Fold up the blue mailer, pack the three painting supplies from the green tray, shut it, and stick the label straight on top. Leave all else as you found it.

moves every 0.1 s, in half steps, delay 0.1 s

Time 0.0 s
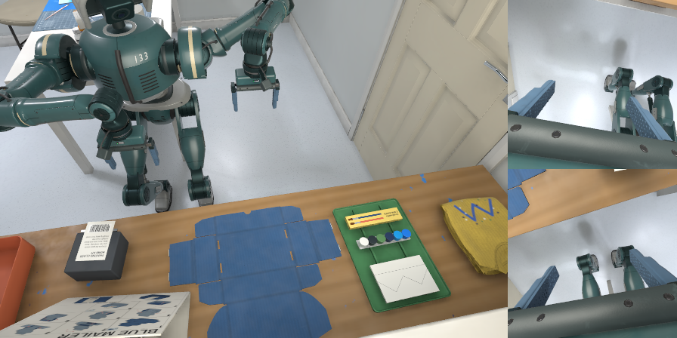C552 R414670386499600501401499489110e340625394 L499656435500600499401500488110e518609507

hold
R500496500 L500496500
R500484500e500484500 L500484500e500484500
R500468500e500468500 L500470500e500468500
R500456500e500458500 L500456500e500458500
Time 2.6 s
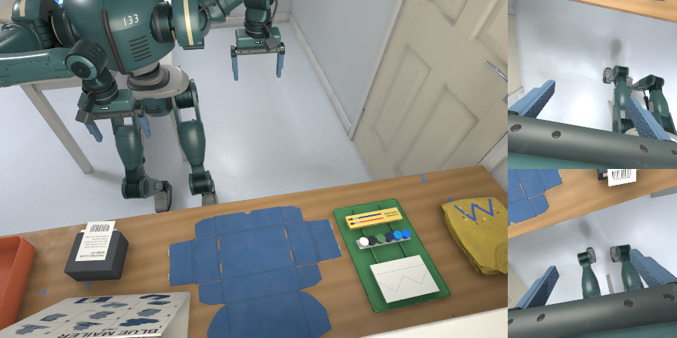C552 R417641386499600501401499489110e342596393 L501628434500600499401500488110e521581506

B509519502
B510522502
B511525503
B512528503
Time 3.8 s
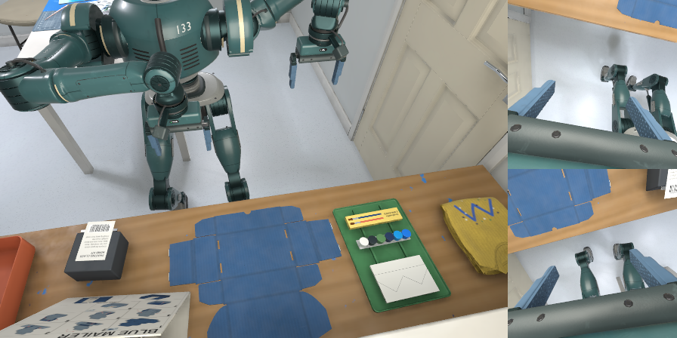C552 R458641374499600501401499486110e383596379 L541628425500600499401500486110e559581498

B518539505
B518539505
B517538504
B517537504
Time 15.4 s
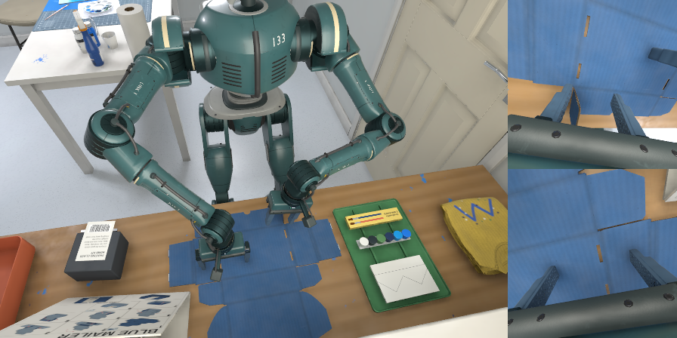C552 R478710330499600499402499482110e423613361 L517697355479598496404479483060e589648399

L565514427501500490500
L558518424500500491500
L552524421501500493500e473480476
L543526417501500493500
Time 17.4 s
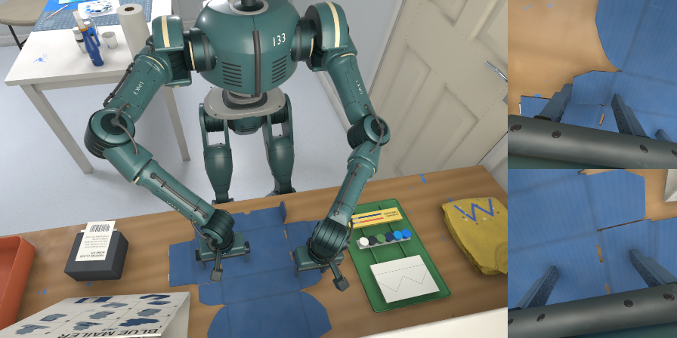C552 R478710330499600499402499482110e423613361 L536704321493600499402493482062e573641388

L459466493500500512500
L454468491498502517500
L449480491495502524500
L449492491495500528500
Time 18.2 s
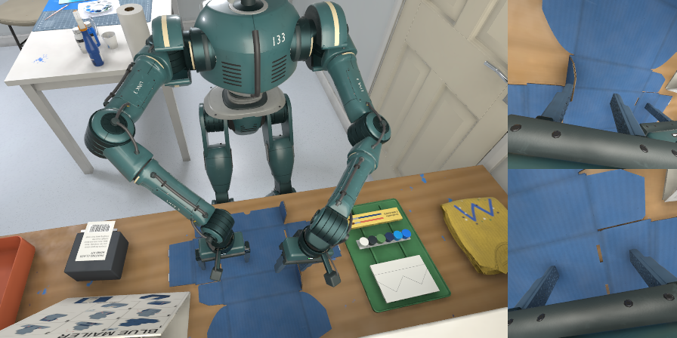C552 R478710330499600499402499482110e423613361 L519690318468595494407467483058e571639387

L465554494
L479548496
L491534496
L502512499499500498500
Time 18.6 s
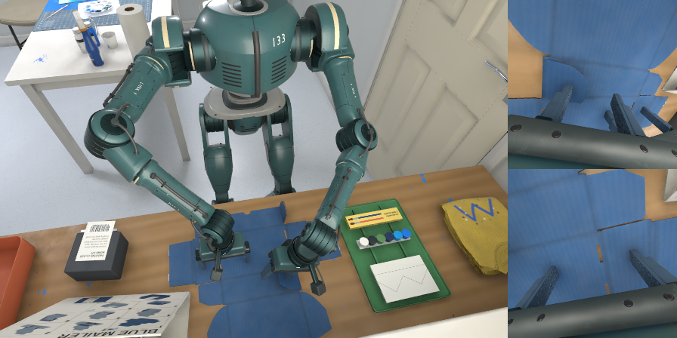C552 R478710330499600499402499482110e423613361 L512701317461592493410460484060e565645388

L517484502500500488500
R499516503502500499460 L533462507504500475500
R498498501501500497460 L540464526507500467500
R495476496501500497460 L537484546504498466540
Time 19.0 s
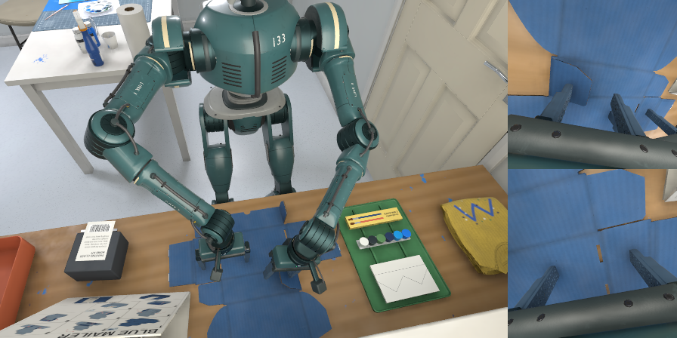C552 R478710330499600500402499482110e423613361 L515698318469595494406469483060e567643387

R487464480500500496461 L524498544491498471540
R474470466500500496500 L510504531477498476540e539500513
R468484458502500495500 L503510521472498479536
R468494454501500493500 L503514519471498482500
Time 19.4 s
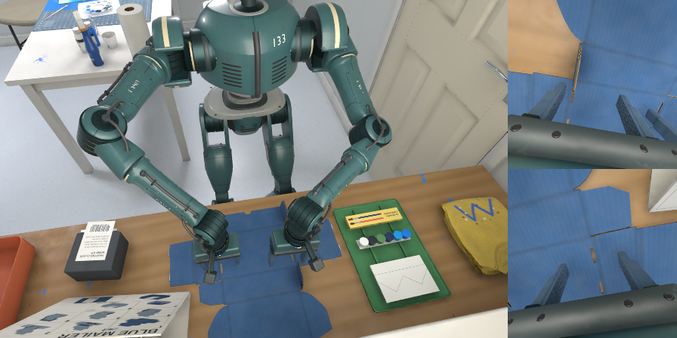C552 R476705327501600500402501482076e419611362 L520696325489599490402488482079e575642389

R467500452496500493500 L505530518472498483500
R472504454493500492500 L503544514478498485500
R480512461489500492500e492508502 L500544509488500491500
R490518469484500493500 L499534503
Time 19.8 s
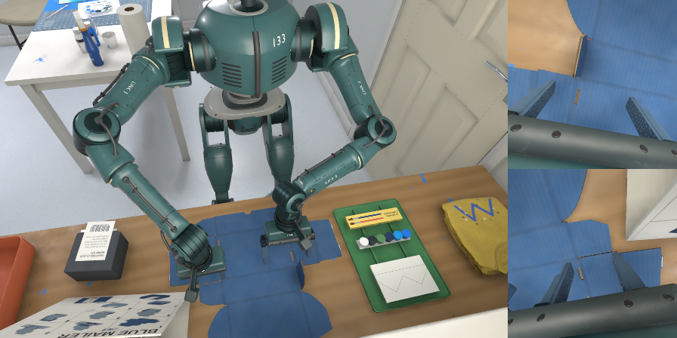C552 R468704316507600499402507482060e415613363 L521703330505595468402499482110e578645392

R497528481 L502526499
R499536494496500500500 L500520500
R502528499 L501520502
hold
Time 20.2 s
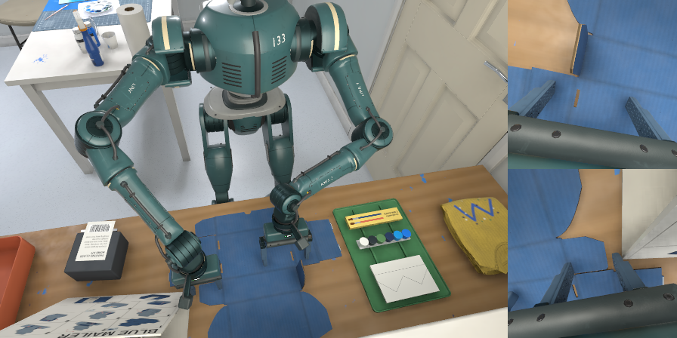C552 R467709312510599491402509481060e416616363 L521707330506594466402500482109e578647393

L501520502
hold
R502510499
R513510502
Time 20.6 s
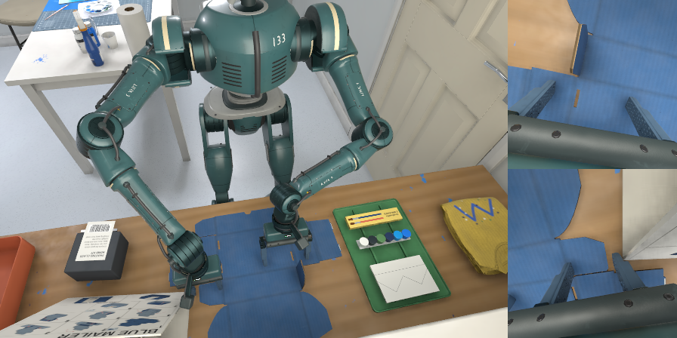C552 R467710312509599491402507481060e416616363 L521707330506594465402500482109e578647393

R524508503501500497500
R527506503
R523504504
R515498503
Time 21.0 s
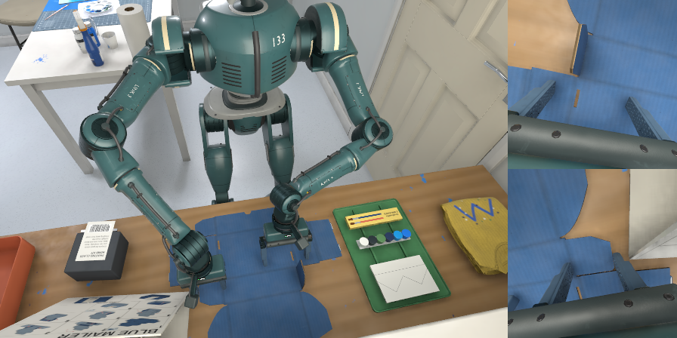C552 R469710312508599491402507482062e418617362 L521707330506594465402500482109e578647393

R515488503
R518476504
R521468504
R528464505502498495500
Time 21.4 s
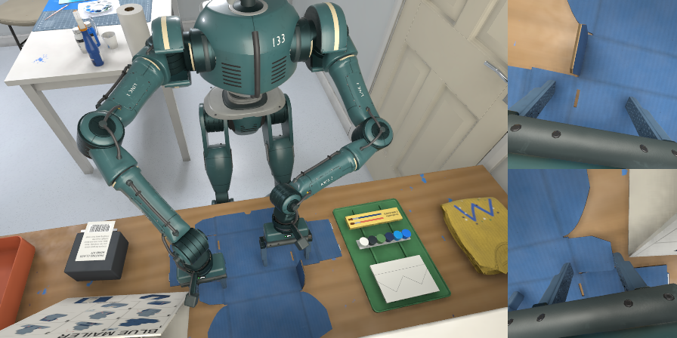C552 R470706312508599490402506481063e417615362 L521707330506594466402500482109e578647393

R533464507502498492500e497480499
R542466509504498486500e498482501 Le494504501
R546470509504498482500
R551482509510498476500
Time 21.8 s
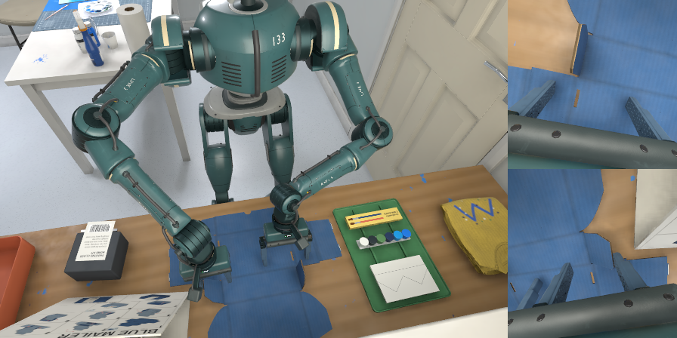C552 R474698313513599491402511481062e417610362 L521707330506594465402500482109e578647393

R551494506514498472500
R555506504519498469500
R560520501520498470500
R556540501514498476500
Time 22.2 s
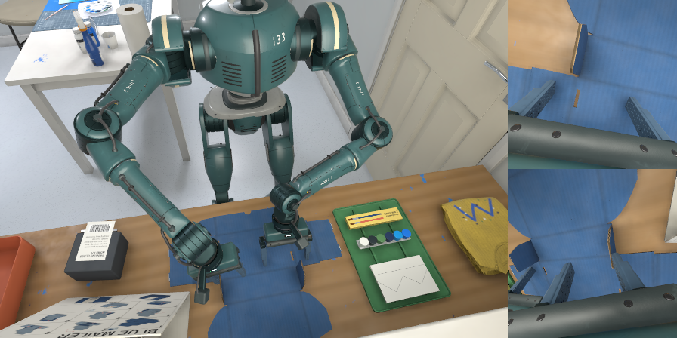C552 R483693314528596500406527482059e417613362 L521707330506593465402500482109e578647393

R547552502506498483500
R534546504500500488500
R520548503e518526499
R509534500
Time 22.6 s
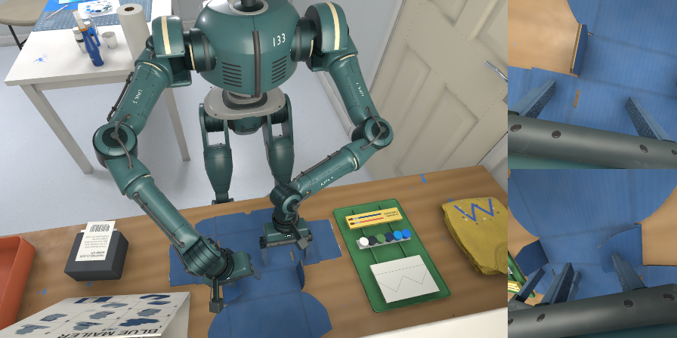C552 R494703316540591507410540484060e423623361 L521707330506594465402500482109e578647393

R500510496499500503500
R484482495498500513500
R464462497497500524500
R446464523497500527500
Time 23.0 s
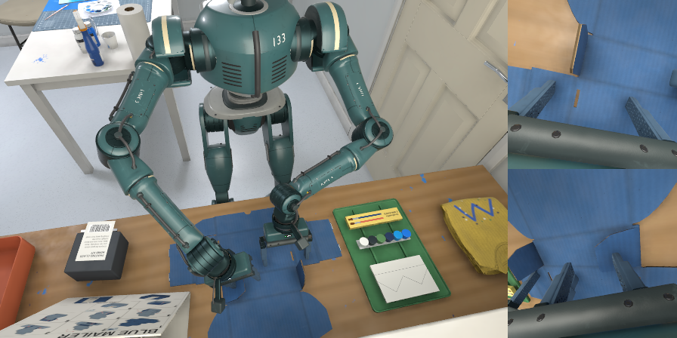C552 R492702315534594506408534483060e424622361 L521707330506594466402500482109e578647393

R435484552496500525500e449444510
R431500566496500518500e439454518 Le493506499
R433510569500500512500e437466523
R433514569500500509500
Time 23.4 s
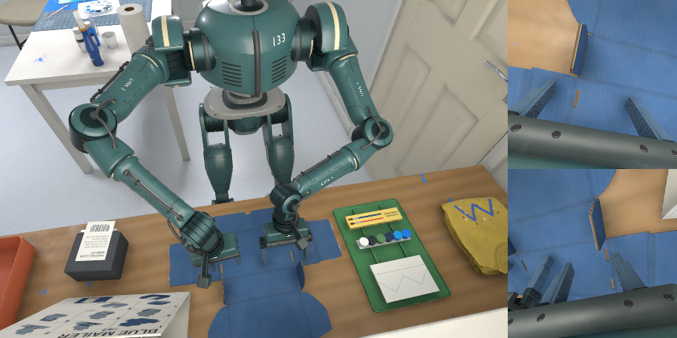C552 R478699326518598502403518482060e415611363 L521707330506594465402500482109e578647393

R436516570500498509500
R442520573500498509500e438506532
R449522574499500507500e441516533
R456526577499500507500e446522535
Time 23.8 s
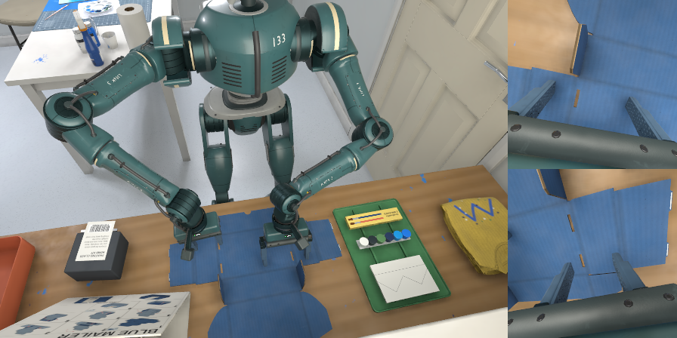C552 R464702342512599502402512482060e401609369 L521707330506594466402500482109e578647393

R464530575501500506500
R479538548
R494538515
R500528500501500502500
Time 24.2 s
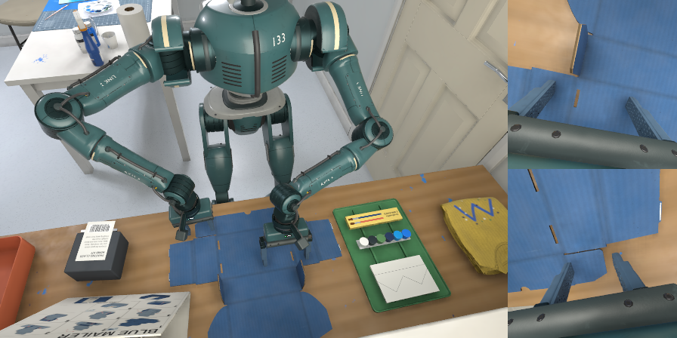C552 R458709354509600501402509482060e392613375 L521707330506594465402500482109e578647393

hold
hold
R515510503
R531508506
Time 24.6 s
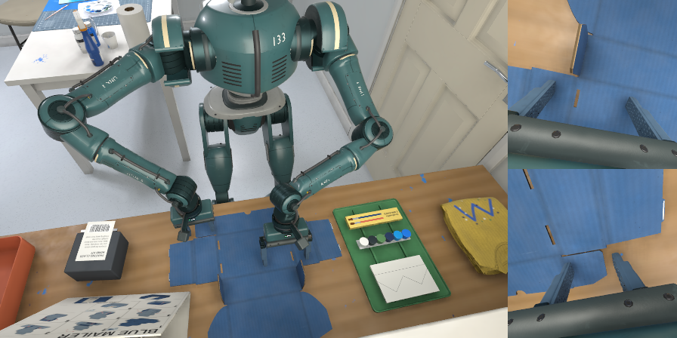C552 R458710355507600501402507482060e394614374 L521707330506594465402500482109e578647393

R533506507
R524504505
R514498504
R514488504
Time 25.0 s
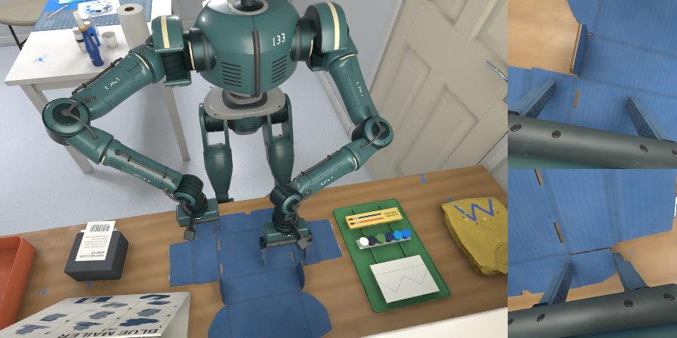C552 R461710355506600501402506482063e397614372 L521707330506594465402500482109e578647393

R514476501 L501520502502498499500
R518468499
R522464499501500493500
R530462500501498490500
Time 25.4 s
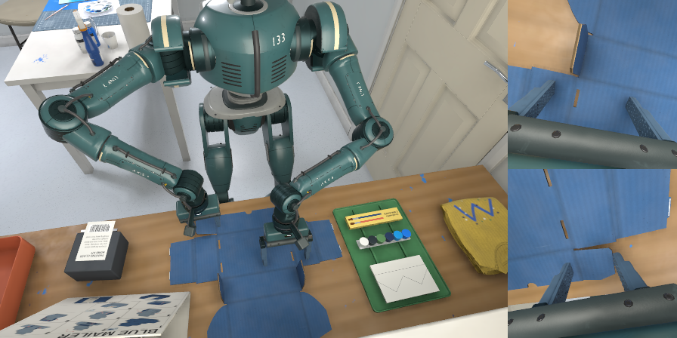C552 R463705356507600501402507482063e396613372 L521707330506593465401500483110e578647393

R538462502502498487500
R546466504502498483500e500486500
R549478505503498476500
R549490505504498470500
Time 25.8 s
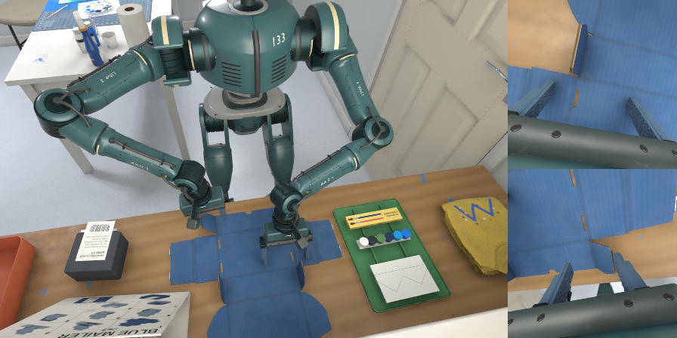C552 R469696357514599502403514482062e395609373 L521707330506593465401500483110e578647393

R556502506507498467500
R561516507507498467500
R557538507505500472500
R543556504503500480500
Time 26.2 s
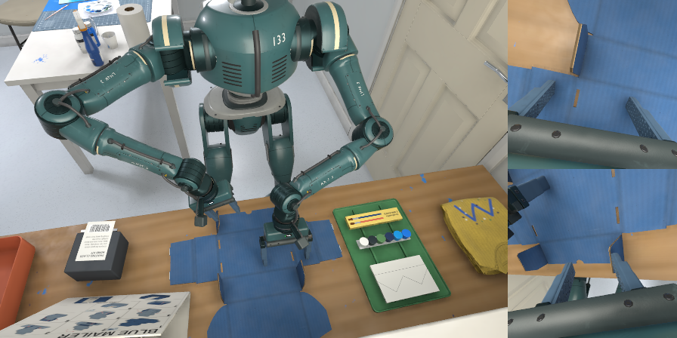C552 R479693359532595506407532483057e394611373 L521707330506593465401500483109e578647393

R533552502
R521546500e521524488
R509532500501500497500e512512493
R499508498500500500500
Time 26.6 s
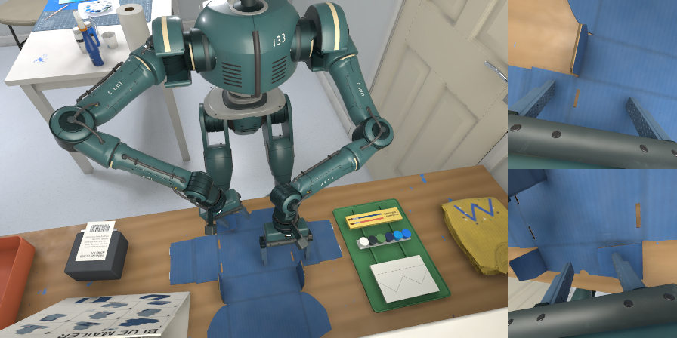C552 R486705360539592507410540483060e399619371 L521707330506593465401500483109e578647393

R482482496498500513500
R467462491494494526509
R467466473484464529500
R471486461477428529518e535468481
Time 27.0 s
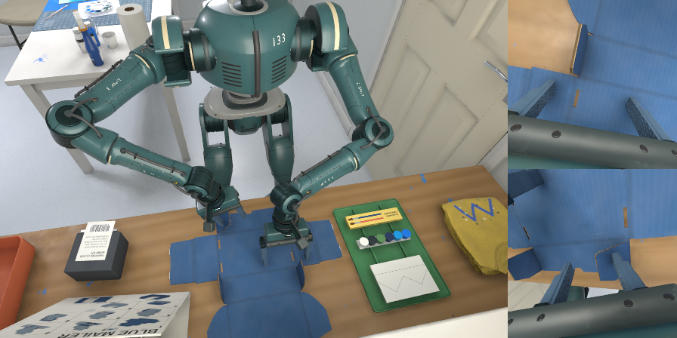C552 R482700359528596505407528477065e399615370 L521707330506593465401500483109e578647393

R469504474477406524500e528478484
R463516495480398522508e516482491
R461522512486392519500e510486494 L501524502503498498500
R464520518489390517500e507488496 L501526502
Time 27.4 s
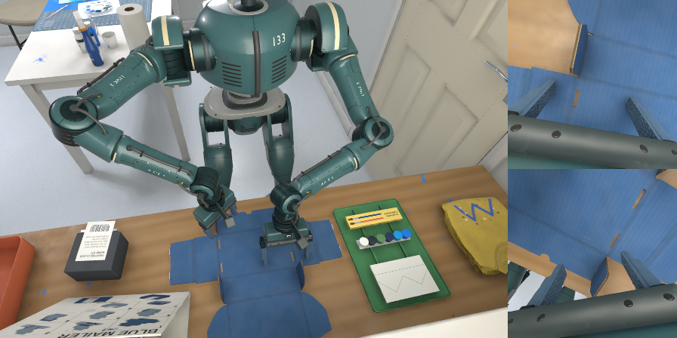C552 R474701355508600501443506418085e404609367 L521707330506593465401500483109e578647393

R469518510493390513500e500500500 L501530502503498496500
R474518503495400507500e491516505 L501532502504498495500
R484514500499438503500e490518506
R494506497501478502500
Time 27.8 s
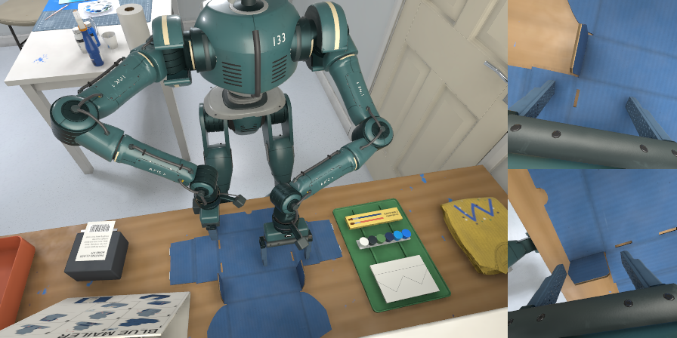C552 R468704357500600500514499401085e404610367 L521707330506594465401500483109e578647393

hold
hold
hold
hold
R502504495
